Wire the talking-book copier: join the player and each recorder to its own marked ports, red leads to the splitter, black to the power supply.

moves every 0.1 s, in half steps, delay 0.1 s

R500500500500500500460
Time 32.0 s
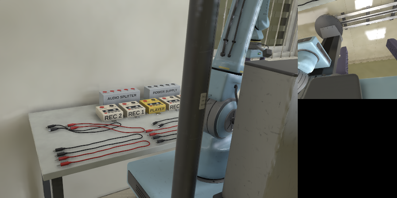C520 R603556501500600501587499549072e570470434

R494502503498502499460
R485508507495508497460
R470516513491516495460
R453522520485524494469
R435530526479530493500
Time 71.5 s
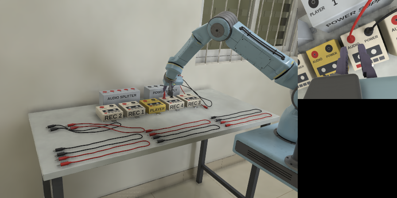C520 R526603586484582556596499529021e573513507

R545430488455506487500
R564446499450506486500
R583466507450506486500
R601482516448506487500
R607498522447506489500
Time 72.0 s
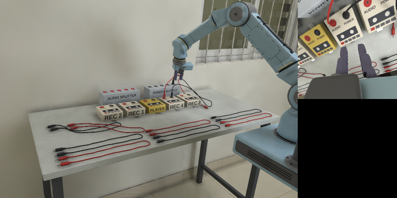C520 R543588585497598518597499523021e595501523

R607512525447506489500
R602526522449506488500
R600540521448506490500
R592546519452506492500
R576546515459504491500
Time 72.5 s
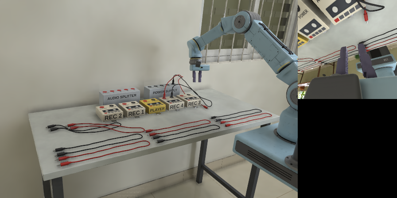C520 R573596591506594467598500518021e610513545

R556536510467504493500
R539528508477504496500
R524516506488502498500
R511506501
hold
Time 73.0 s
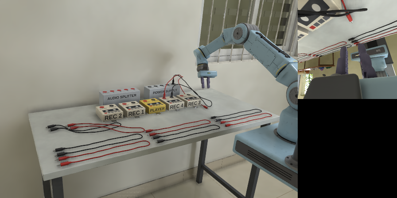C520 R583602593507586450599500515021e613523553

R500500500
hold
R500508496498498499500
R503520486500494500500
R508542473500486500500
R513566455500480500500
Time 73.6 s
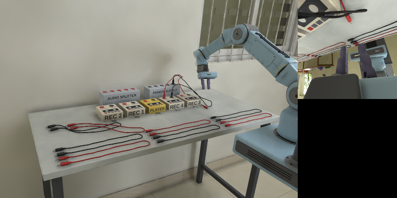C520 R583604591509586450599500517021e613523553

R513582452500478500500
R509582464502480501500
R505568482502484501500
R500552500500490500500
R495536513
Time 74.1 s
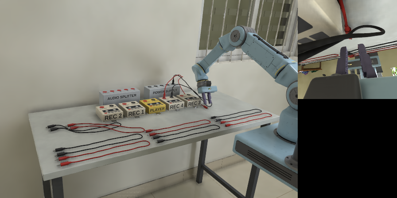C520 R586624582517586453594500535021e610527553

R492522518501498498500
R493508517
R496504511
R498502508
hold
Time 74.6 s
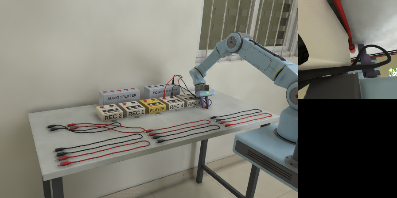C520 R584629586519586453593499537021e608534555

hold
hold
hold
R500500500500500500480
hold
hold
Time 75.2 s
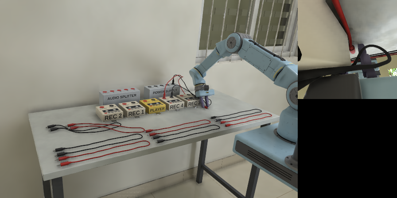C520 R584629586519587454593499537020e608534555

hold
hold
hold
R500498500
R501490498
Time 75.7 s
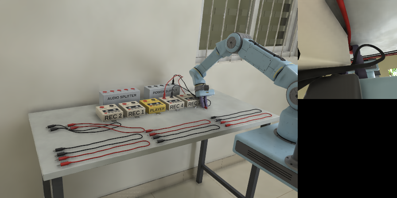C520 R584629586519587454593499537010e608534555

R506478501
R519464503
R537450511
R555438516
R568428526
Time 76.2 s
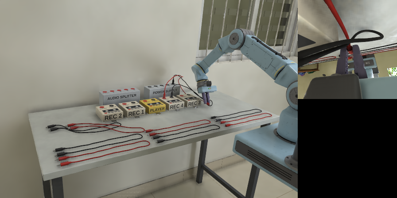C520 R590620587519587454593499537010e614525554

R571424532502500501500
R564420537507498504500
R547410539514496508500
R518406537522494510500
R484414530528494511500
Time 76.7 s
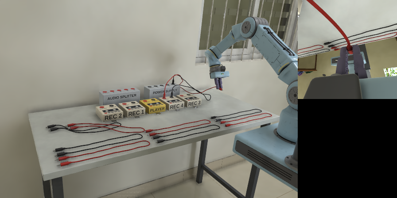C520 R605600596517590459592500538010e623514551

R450430520531492515500e505448462
R423446512533492516500e493456462
R402468503533492516500
R386486497532492517500
R379496493532494517500
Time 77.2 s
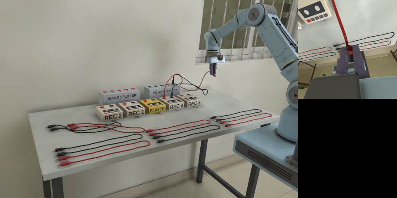C520 R591583601507599487590500545010e622501541

R374500493533494518500
R371500491533492518500
R372500489532492520500
R375500491531492519500
R372500492532492520500
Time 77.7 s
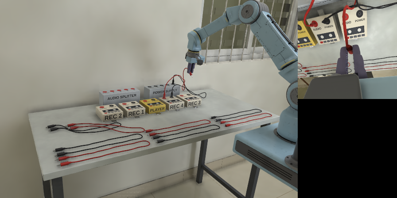C520 R557582599490598517586500551010e610499533

R372498492531492522500
R372498492531492522500
R372498492530494521500
R372498492530494521500
R373498490531492522500
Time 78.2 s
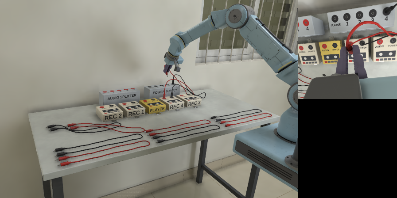C520 R522581597471586542582500557010e593504526

R375498491531492522500
R379504493530494524500
R390518497529494523500
R415536501525494521500
R438552505522494519500
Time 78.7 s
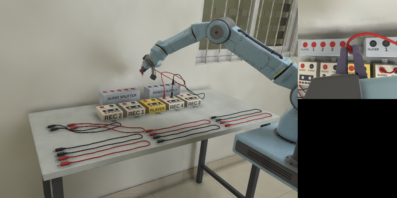C520 R487583594450562561578500563010e569524514

R461558508517496514500
R482556508511498508500
R494546506
R500530504
R499514502
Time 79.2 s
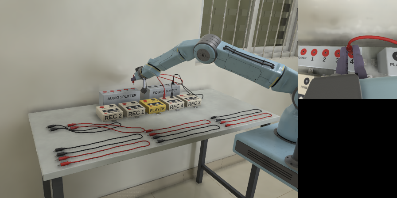C520 R479596596444550565576500565010e561537509

R500506500
hold
hold
hold
R500502500
R500506500503500499500
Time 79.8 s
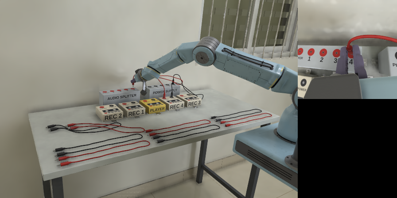C520 R479598596444551565576500565010e560538509

R498508499
R498510499
R499510502
R499512502
R500510500
